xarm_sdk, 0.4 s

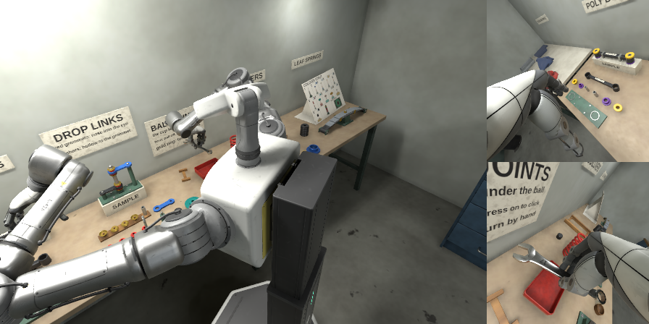R 603 -413 194, 2 -4 -100, -20 -98 4, 12, tips 16 34 134, 26 62 135, 8 62 134, -11 46 60. L 588 342 369, 0 1 -100, -67 -74 0, 104, tips 9 10 133, 25 -112 135, 6 -113 135, -11 -113 131. Base. Camera -251 518 987, 42 -68 -60, -87 -50 -5
right.set_servo_cartesian([602.8, -413.1, 194.4, 177.9, -1.4, -11.4])
right.set_gripper_position(97)
right.move_thumb(15.8, 34.0, 134.3)
right.move_index(26.3, 62.3, 135.2)
right.move_middle(7.8, 61.8, 134.4)
right.move_ring(-10.8, 46.2, 60.3)
left.set_servo_cartesian([588.3, 341.7, 369.1, -179.9, 0.3, -42.1])
left.set_gripper_position(850)
left.move_thumb(8.8, 9.9, 133.1)
left.move_index(24.9, -112.4, 134.9)
left.move_middle(6.5, -112.6, 135.3)
left.move_ring(-11.3, -113.2, 131.3)
base.move(0.0, 0.0, 0.0)

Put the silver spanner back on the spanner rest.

right.set_servo_cartesian([659.4, -366.7, 126.7, 177.5, -2.0, -30.8])
right.set_gripper_position(4)
right.move_thumb(19.8, 61.9, 123.8)
right.move_index(23.8, 51.0, 131.0)
right.move_middle(6.0, 47.5, 127.3)
right.move_ring(-10.8, 45.4, 60.9)
left.set_servo_cartesian([588.8, 342.7, 368.5, -179.9, 0.3, -42.1])
base.move(0.0, 0.1, 0.0)
